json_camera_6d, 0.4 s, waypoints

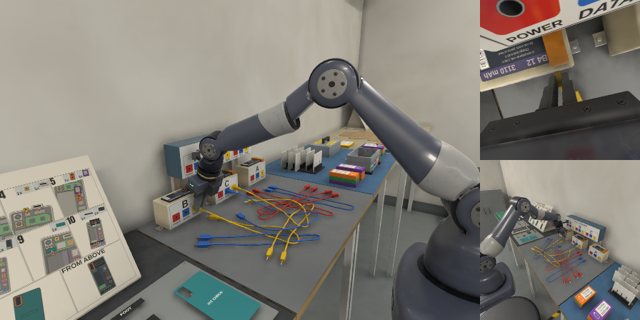R -130 145 835, -28 83 49, 60 -25 76, 10. Base. Camera 410, -4 -96 -28
{"arm": {"position": [-0.130, 0.145, 0.835], "rotation": [-0.747, -0.504, 0.432, 0.604, -0.245, 0.758], "gripper": 0.010}, "base": [0.000, 0.000, 0.000]}

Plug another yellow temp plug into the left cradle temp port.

{"arm": {"position": [-0.130, 0.145, 0.836], "rotation": [-0.736, -0.535, 0.415, 0.604, -0.240, 0.760], "gripper": 0.000}, "base": [0.001, 0.000, -0.001]}
